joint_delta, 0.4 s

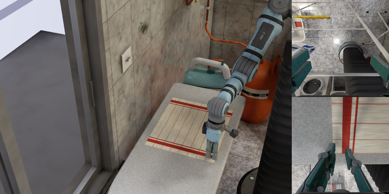R joints 44 15 44 10 -90 80, 486 -334 917, -2 0 -100, -100 0 2, 22. L joints 100 0 15 0 -116 0, 552 212 1292, 0 0 -100, 0 -100 0, 120. Torso joints 498. Camera 1605 -141 2008, -74 -32 -59, -38 93 -2

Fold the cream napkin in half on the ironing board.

R505498452501550493500
